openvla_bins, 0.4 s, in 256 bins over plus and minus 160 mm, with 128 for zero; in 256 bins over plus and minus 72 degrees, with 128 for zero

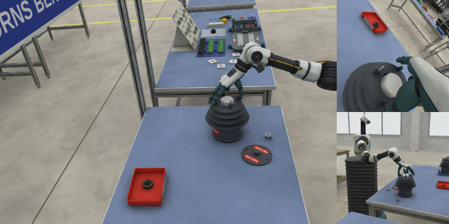R 267 -56 1338, 10 82 57, -96 23 -15, 96, tips 17 -4 124, 24 125 114, 5 134 118, -10 40 66, -21 39 59. Base. Camera 923, -12 -82 -56

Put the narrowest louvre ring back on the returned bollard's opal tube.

130 125 126 128 128 128 255 128 128 128 128 128 128 128 128 128 128 128 128 128 128 128 128 128 128
